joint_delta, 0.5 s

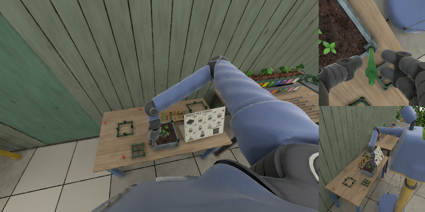R joints 81 27 -117 125 -68 -24 47, 472 -70 220, -1 1 -100, -76 66 1, 28, tips 0 -26 177, 15 24 178, -15 25 178. Torso joints 901. Base. Camera 133 -23 1033, 63 -15 -76, -23 -97 0

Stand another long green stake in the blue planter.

R558514524539474557528501t500500500i500500500m500501500 B500500500
